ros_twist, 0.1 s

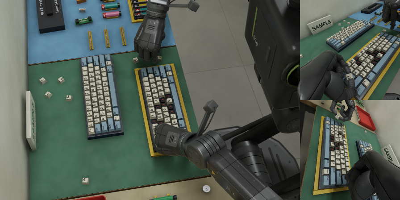R 348 -134 75, 1 0 -100, 50 87 1, 0, tips 21 44 80, 17 47 124, 6 44 74, -10 41 66, -23 39 60. L 337 124 51, -23 -43 -87, -88 47 0, 5, tips 17 -31 106, 18 -60 108, 6 -43 72, -10 -40 64, -21 -40 58. Base. Camera 500 738 1115, -9 -57 -82, -99 17 -1

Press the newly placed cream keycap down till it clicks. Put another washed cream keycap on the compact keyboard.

right_twist: {linear: {x: 0.001, y: -0.001, z: -0.003}, angular: {x: 0.00, y: 0.00, z: 0.00}}
right_gripper: {position: 0.000}
right_thumb: {thumb_x: 0.000, thumb_y: 0.000, thumb_z: 0.000}
right_index: {index_x: 0.000, index_y: 0.000, index_z: 0.000}
right_middle: {middle_x: 0.000, middle_y: 0.000, middle_z: 0.000}
right_ring: {ring_x: 0.000, ring_y: 0.000, ring_z: 0.000}
right_little: {little_x: 0.000, little_y: 0.000, little_z: 0.000}
left_twist: {linear: {x: 0.009, y: -0.199, z: 0.001}, angular: {x: -0.02, y: 0.00, z: -1.75}}
left_gripper: {position: 0.004}
left_thumb: {thumb_x: 0.000, thumb_y: 0.000, thumb_z: 0.000}
left_index: {index_x: 0.000, index_y: 0.000, index_z: 0.000}
left_middle: {middle_x: 0.000, middle_y: 0.000, middle_z: 0.000}
left_ring: {ring_x: 0.000, ring_y: 0.000, ring_z: 0.000}
left_little: {little_x: 0.000, little_y: 0.000, little_z: 0.000}
cmd_vel: {linear: {x: 0.000, y: 0.000}, angular: {z: 0.00}}
